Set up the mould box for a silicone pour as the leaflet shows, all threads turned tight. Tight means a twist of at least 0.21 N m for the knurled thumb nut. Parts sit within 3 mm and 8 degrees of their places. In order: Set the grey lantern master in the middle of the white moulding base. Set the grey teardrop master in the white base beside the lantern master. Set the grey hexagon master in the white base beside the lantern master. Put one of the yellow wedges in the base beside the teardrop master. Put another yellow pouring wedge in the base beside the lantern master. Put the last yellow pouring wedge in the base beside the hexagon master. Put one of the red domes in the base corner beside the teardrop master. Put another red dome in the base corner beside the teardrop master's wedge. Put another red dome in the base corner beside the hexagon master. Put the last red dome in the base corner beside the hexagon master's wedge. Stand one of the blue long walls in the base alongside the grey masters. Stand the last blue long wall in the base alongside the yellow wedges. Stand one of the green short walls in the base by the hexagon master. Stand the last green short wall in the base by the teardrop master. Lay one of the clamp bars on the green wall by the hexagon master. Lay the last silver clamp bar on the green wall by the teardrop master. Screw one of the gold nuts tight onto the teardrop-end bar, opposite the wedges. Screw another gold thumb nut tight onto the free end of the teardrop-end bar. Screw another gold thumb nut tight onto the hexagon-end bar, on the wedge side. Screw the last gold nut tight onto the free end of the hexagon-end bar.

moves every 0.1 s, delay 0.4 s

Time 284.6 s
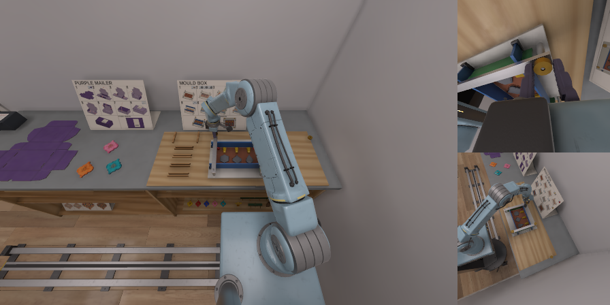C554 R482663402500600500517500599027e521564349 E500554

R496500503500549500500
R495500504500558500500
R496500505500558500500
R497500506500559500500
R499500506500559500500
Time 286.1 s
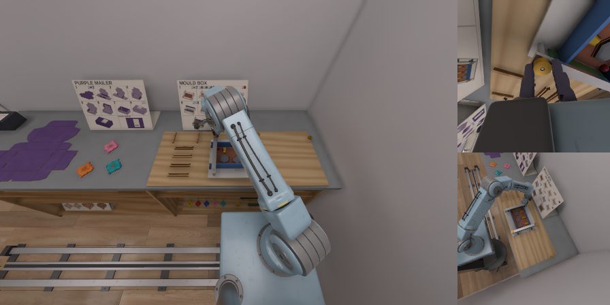C554 R480663408499600501551501414026e501568342 E500554

R506501496500557500500
R505501496500554500500
R503500496500544499500
R502501497499530500500
R501500498500517500500
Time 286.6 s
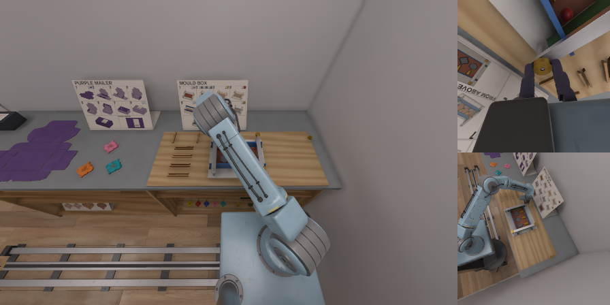C554 R483663408499600500455500411026e492571338 E500554

hold
hold
R500500500500501500510
R500500500500501500508
hold
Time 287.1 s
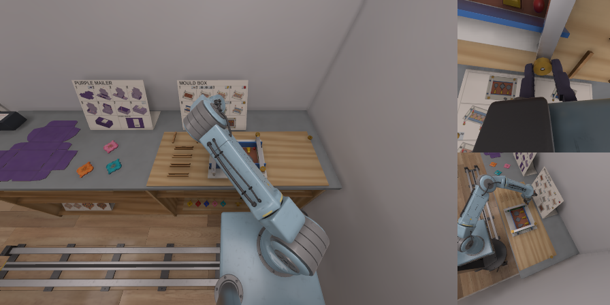C554 R485663407499600501408500460026e486574335 E500554

hold
hold
hold
hold
hold
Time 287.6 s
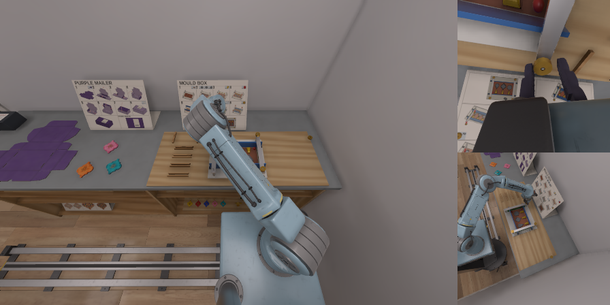C554 R485663407499600501408500462034e486574335 E500554

R499501499
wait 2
R499494500
R502487500499499500500
R513481501500496500500
R528481502500493500504
R545485504500489500500
R558491505500485500500
R566495505500482500500
R566498504499481500500
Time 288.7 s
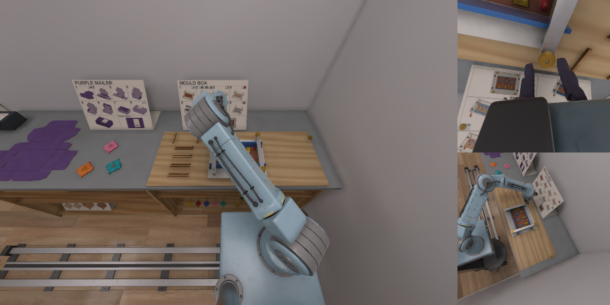C554 R489658407500600501409500458034e487571334 E500554

R566499505499480500500
R564500505500479500500
R564500505500477500500
R565499505500477500500
R566499505500477500500
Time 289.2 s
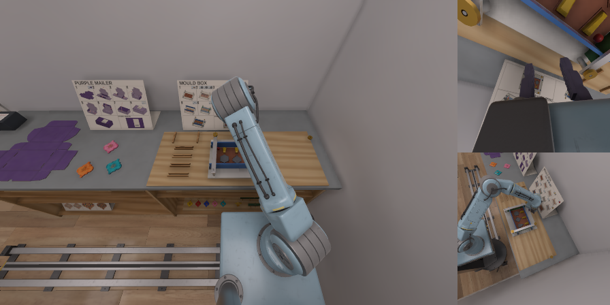C554 R522654409500600500427500432038e505561341 E500554

R566500505500476500500
R563500505500476500500
R565500505500476500500
R565500505500477500500
R565500505500477500500
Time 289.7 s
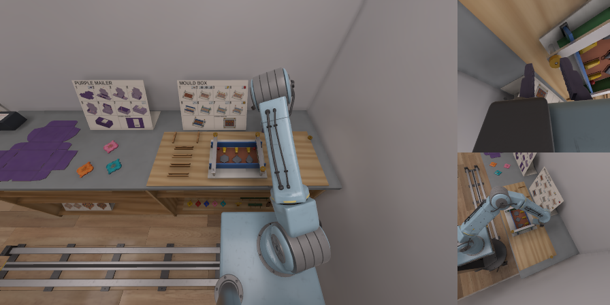C554 R557654412500600500462500407038e531558348 E500554

R565501505501478500500
R566503505501479500500
R564509505500480500500
R559517504500482500500
R550530503501484500500
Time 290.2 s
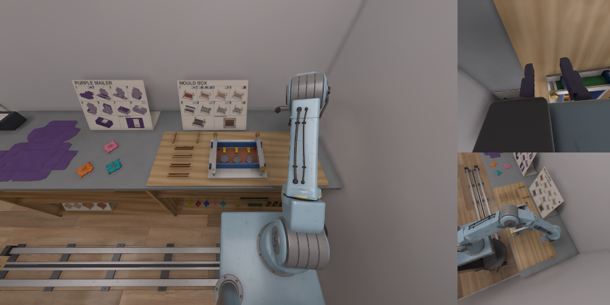C554 R593654415500600500506500400038e557562352 E500554

R536538503501487500500
R519534502500491499500
R507527501500495499500
R500513501501498500500
R499505500
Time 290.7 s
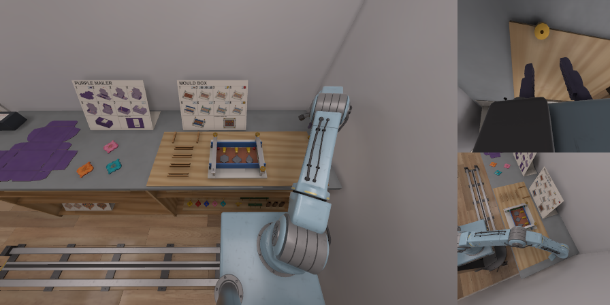C554 R622662417499600500537500407038e583578354 E500554

hold
hold
R500503501500502500500
R500507501500503500500
R500512501
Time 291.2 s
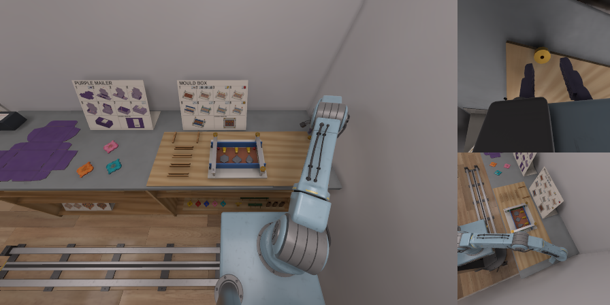C554 R627673418500600500546501411038e588588355 E500554

R500513500500501500500
R501512499
R501509499
R501506499
hold
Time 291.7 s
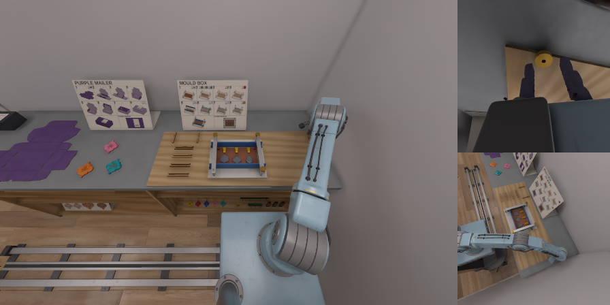C554 R627677418500600500544501410038e588590356 E500554

hold
R500499500500500500481
hold
hold
hold
hold
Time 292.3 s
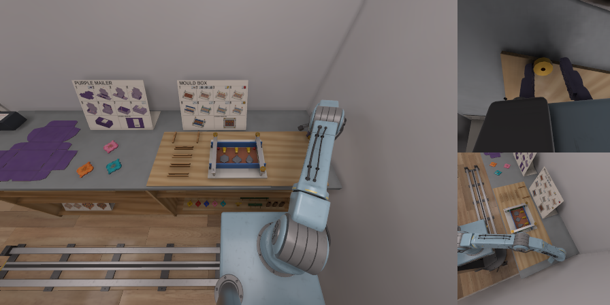C554 R628680417500600500543501410038e589592356 E500554

hold
hold
R500500500500500500490
hold
hold
hold
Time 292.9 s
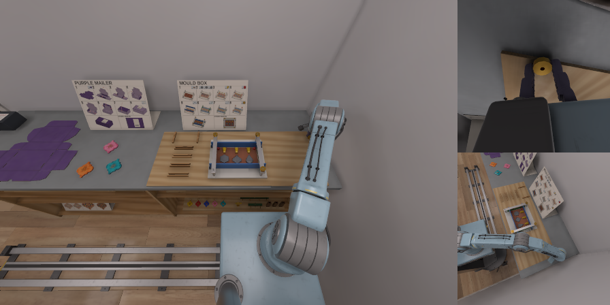C554 R628680417500600500543500410026e589592356 E500554

hold
R500497500
R499493500
R499482500500494500500
R497470499500487500500
R489456494500477500500
R479448489500469500500
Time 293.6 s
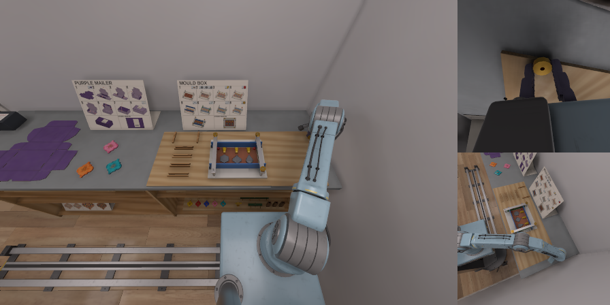C554 R628680417500600500543500410026e588592356 E500554

R465452484500463500500
R455465479499460500500
R447479475499458500500
R442489472500454500500
R443496472500453500500
